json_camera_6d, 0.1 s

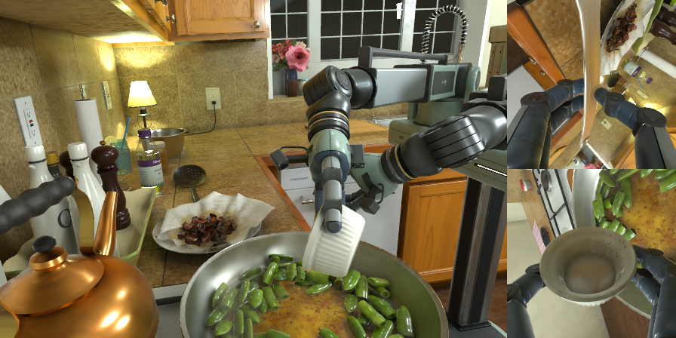R 95 82 409, -9 84 -53, 17 53 83, 78, tips 0 -51 146, 12 47 146, -12 42 146. L 137 51 654, -59 36 72, -71 -66 -25, 5, tips 0 12 144, 12 -9 145, -12 -12 147. Camera 370, -5 -95 -31
{"right": {"position": [0.095, 0.082, 0.409], "rotation": [-0.982, 0.013, 0.188, 0.166, 0.535, 0.829], "gripper": 0.078, "thumb": [0.000, -0.051, 0.146], "index": [0.012, 0.047, 0.146], "middle": [-0.012, 0.042, 0.146]}, "left": {"position": [0.137, 0.051, 0.654], "rotation": [-0.388, 0.657, -0.647, -0.709, -0.661, -0.246], "gripper": 0.005, "thumb": [0.000, 0.012, 0.144], "index": [0.012, -0.009, 0.145], "middle": [-0.012, -0.012, 0.147]}}

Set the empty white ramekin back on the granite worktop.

{"right": {"position": [0.100, 0.079, 0.412], "rotation": [-0.996, -0.086, -0.002, -0.044, 0.492, 0.869], "gripper": 0.063, "thumb": [0.000, -0.036, 0.145], "index": [0.012, 0.035, 0.146], "middle": [-0.012, 0.031, 0.146]}, "left": {"position": [0.137, 0.050, 0.653], "rotation": [-0.387, 0.657, -0.647, -0.710, -0.660, -0.245], "gripper": 0.000, "thumb": [0.000, 0.007, 0.142], "index": [0.012, 0.001, 0.140], "middle": [-0.012, -0.001, 0.142]}}
